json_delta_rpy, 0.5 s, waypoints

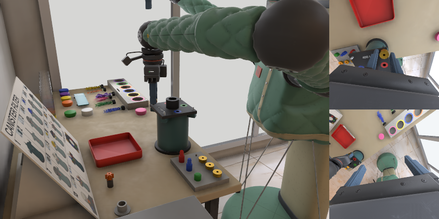R 609 -123 458, 0 0 -100, -9 -100 0, 110. L 617 166 168, 0 0 -100, -15 -99 0, 32. Base. Camera 674 1056 481, -10 -92 -37, -99 11 -1

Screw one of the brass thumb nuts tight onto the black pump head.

{"right": {"position": {"x": 0.1, "y": -0.1, "z": 0.0}}, "left": {"position": {"x": 0.1, "y": 0.5, "z": -0.2}, "rotation": {"roll": -0.1, "pitch": 0.0, "yaw": 64.1}}, "base": {"forward": 0.0, "left": -0.3, "turn_left": 0.0}}
